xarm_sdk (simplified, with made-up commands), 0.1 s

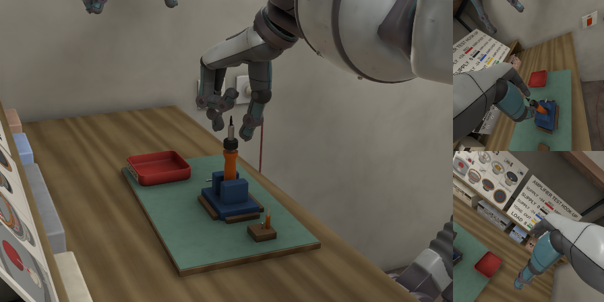R 535 -450 315, 0 0 -100, 100 0 0, 119, tips 21 -14 152, 30 130 154, 6 130 155. L 490 -204 155, 3 -6 -100, -40 91 -7, 17, tips 21 -31 153, 23 -82 155, 8 -54 93. Camera 963 510 451, -51 -78 -37, -84 54 2
right.set_servo_cartesian([535.0, -449.9, 315.0, 180.0, -0.1, 90.0])
right.set_gripper_position(850)
right.move_thumb(21.3, -13.5, 151.9)
right.move_index(30.0, 129.6, 153.6)
right.move_middle(5.7, 130.2, 154.5)
left.set_servo_cartesian([490.2, -204.0, 155.2, -176.3, 0.0, -156.2])
left.set_gripper_position(122)
left.move_thumb(21.4, -30.8, 153.2)
left.move_index(22.9, -82.4, 154.8)
left.move_middle(8.2, -54.2, 93.0)

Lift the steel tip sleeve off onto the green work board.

right.set_servo_cartesian([535.1, -449.8, 315.0, 180.0, 0.0, 90.0])
left.set_servo_cartesian([490.0, -204.2, 152.2, -175.6, -0.3, -163.7])
left.set_gripper_position(97)
left.move_thumb(21.4, -32.8, 153.2)
left.move_index(22.9, -81.4, 154.8)
left.move_middle(9.2, -54.2, 93.0)
